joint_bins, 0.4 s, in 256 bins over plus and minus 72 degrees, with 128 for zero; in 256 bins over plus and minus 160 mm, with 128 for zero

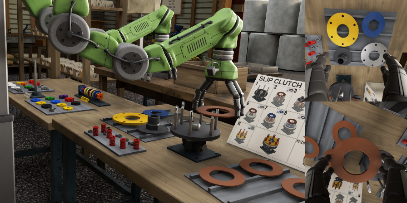R joints 22 -7 62 63 104 165 -27, 474 -359 1013, -1 -1 -100, -33 94 -1, 120, tips 19 -68 148, 18 68 148, -18 68 148, -18 -68 148. L joints -12 32 24 61 110 160 -58, 609 82 1037, 0 0 -100, 100 0 0, 126, tips 18 74 147, 18 -74 147, -18 -74 147, -18 74 147. Torso joints 800. Base. Camera -318 -1005 1250, 62 75 -22, 78 -63 6

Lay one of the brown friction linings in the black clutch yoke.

107 130 128 126 128 128 137 212 128 128 128 128 128 128 128 128 128 128 128 128 128 128 128 128 128 128 128 255 128 128 128 128 128 128 128 128 128 128 128 128 128 128 128 128
